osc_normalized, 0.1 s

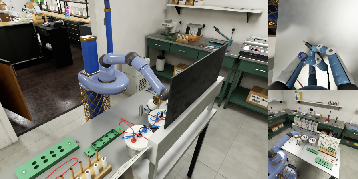R 526 -15 17, -55 10 -83, 82 -13 -55, 13, tips 0 28 100, 7 -1 143, -7 -1 143. Base. Camera 1103 -832 794, -56 65 -51, 75 66 2

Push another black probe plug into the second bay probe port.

[0.014, 0.012, 0.121, -0.013, -0.003, -0.014, 1.00, 0.000, 0.000, 0.000, 0.000, 0.000, 0.000, 0.000, 0.000, 0.000, 0.000, 0.000, 0.000]
